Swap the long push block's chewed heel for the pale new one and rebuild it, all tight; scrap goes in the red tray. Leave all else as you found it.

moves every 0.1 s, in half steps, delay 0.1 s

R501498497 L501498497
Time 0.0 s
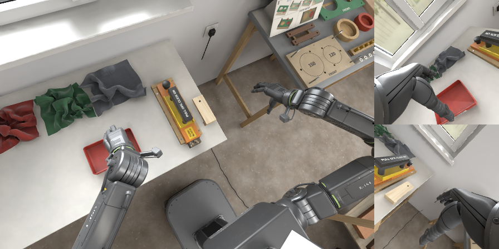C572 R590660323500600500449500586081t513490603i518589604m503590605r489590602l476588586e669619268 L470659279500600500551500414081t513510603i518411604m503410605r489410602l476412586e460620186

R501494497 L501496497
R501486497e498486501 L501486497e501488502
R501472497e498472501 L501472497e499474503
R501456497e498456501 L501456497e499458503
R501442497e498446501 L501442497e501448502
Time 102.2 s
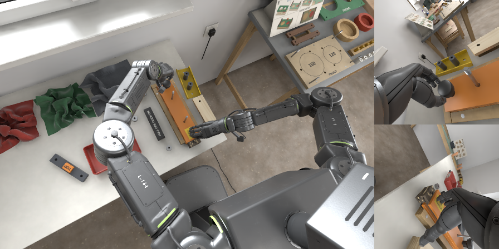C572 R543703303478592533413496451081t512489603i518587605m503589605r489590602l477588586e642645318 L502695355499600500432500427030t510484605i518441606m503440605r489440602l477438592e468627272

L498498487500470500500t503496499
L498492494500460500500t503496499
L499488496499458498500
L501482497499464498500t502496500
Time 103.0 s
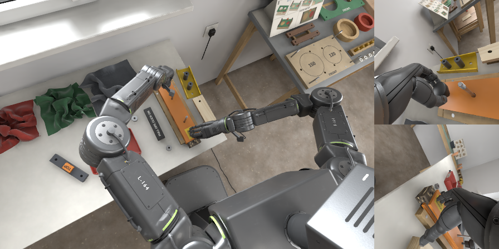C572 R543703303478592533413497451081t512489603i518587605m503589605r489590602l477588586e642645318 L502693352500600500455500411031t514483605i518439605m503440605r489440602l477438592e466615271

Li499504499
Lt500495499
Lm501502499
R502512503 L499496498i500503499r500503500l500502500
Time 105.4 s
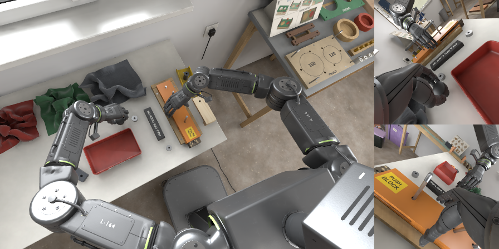C572 R516705326505600492415500448081t512489603i518587605m503589605r489590602l477588586e602643323 L455705311500600500413500451028t513480604i517439605m503440605r489445602l477443592e444630235

hold
hold
hold
hold
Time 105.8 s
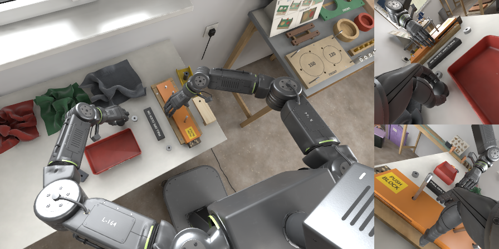C572 R517705326505600492415500448081t512489603i518587605m503589605r489590602l477588586e602643323 L455708310500600500413500451028t513480604i517438605m503440605r489445602l477443592e445632236

hold
Rt500502501i500498501m500497500r500497500l500498501
R503498501500498500500t500505501i500496500m500495500r500495500l500496502
Ri500496500m500495500r500495500
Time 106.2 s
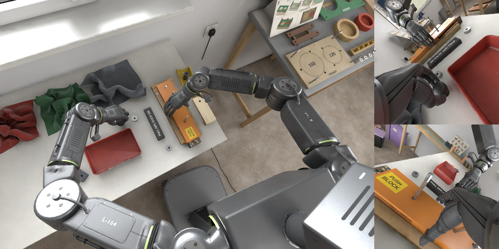C572 R517705326505600492415500448081t512490603i518586605m503589605r489589602l477587586e602643323 L455708311500600500413500451028t513480604i517438605m503440605r489445602l477443592e445632236

Rt500505501i500496500m500495500r500495500l500499501 Lt503483495
Ri500495500m500495500r500495500
Ri500495500m500495500r500495500
Ri500496500m500495500r500495500l500497501
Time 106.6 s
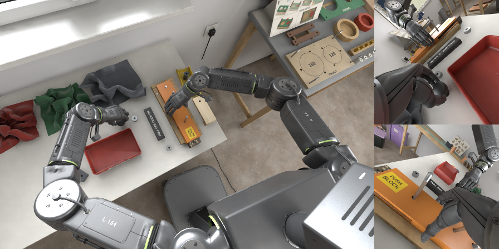C572 R517705326505600492415500447073t512495604i517580605m503582605r489582602l477585587e602643323 L455708311500600500413500451028t514480604i517438605m503440605r489445602l477443592e445632236

Rt500502499i500501500m500495500r500495500l500496502
Rt500502499m500495500r500495500l500498501 Lt501484496
Rt500504500m501500500r500495500l500498501
Rt500512502i500492501m500497500r500498500l500496502
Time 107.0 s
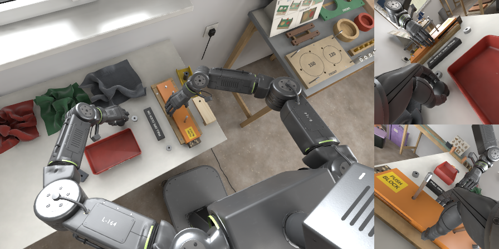C572 R516705326505600492415500447069t513497604i517580605m503577605r489577602l477582589e602643323 L455708311500600500413500451028t514480604i517438605m503440605r489445602l477443592e445632236

Rt501527501i500485501m500492500r500497500l500493503
R503496498t502538497i500480499m500488499r500495500
R503492498r500494500
R503486498
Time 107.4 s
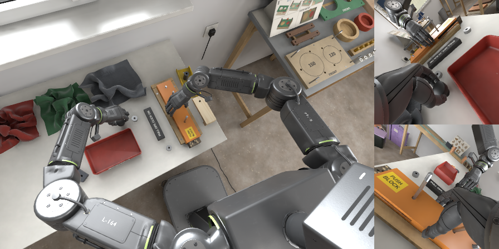C572 R517705326505600492415500447065t513500605i518577606m503577605r489577602l477575592e602643323 L455708311500600500413500451028t514480604i517438605m503440605r489445602l477443592e445632236

R503478498
R503472498
R503470498
R502474499
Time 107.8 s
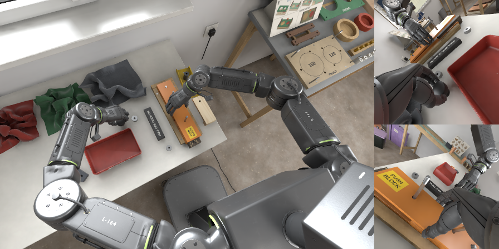C572 R517703326505600492415500447064t513500605i518577605m503577605r489576602l477574592e602642323 L455708311500600500413500451028t514480604i517438605m503440605r489445602l477443592e445632236

R502482499
Lt500484496
hold
hold
